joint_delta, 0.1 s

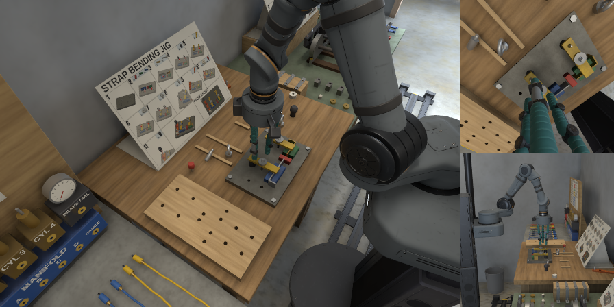R joints -36 64 28 131 -7 25 -23, 431 -39 98, -1 0 -100, -19 -98 0, 34. Torso joints 863. Base. Camera 298 487 741, 25 -58 -77, -93 -37 -2

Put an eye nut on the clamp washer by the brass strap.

R537431540401484568480501 B500500500
